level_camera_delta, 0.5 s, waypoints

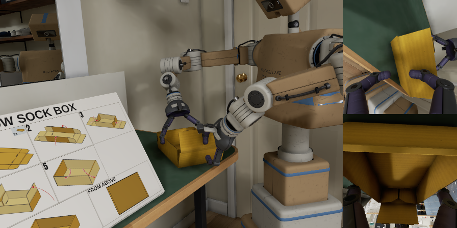R 30 328 1084, 18 82 -54, 95 0 32, 126, tips 0 -83 140, 0 81 141. L 87 320 915, -39 65 66, -4 -72 69, 36, tips 0 26 130, 0 -26 131. Base. Camera 379, -1 21 98, 100 6 0

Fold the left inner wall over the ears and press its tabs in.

R500501500500500500499t500521508i500466509 L483500552500500500500t500501500i500500500
